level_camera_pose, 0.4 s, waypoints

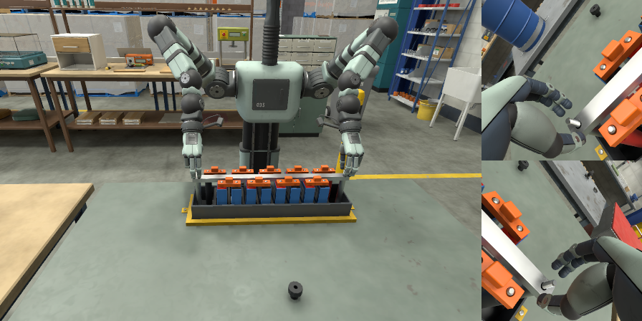R -123 422 715, 0 100 -1, 6 -1 -100, 32, tips 12 15 104, 20 60 105, 5 60 105, -8 35 50. L 331 424 740, 0 100 -1, -5 1 100, 31, tips 12 -17 104, 20 -60 105, 5 -60 105, -9 -34 50. Base. Camera 572, 1 47 88, 100 -2 0
R469606429500600499506499400032t500500500i500500500m500500500r500500500 L583606435500600499495501600031t500500500i500500500m500500500r500500500 B500500500

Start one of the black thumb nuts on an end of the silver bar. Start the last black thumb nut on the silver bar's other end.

R469599429500600499506499400032t500502500i500501500m501501500r500499505 L583599435499600499495501600032t501500500i500499500m500499500r500500504
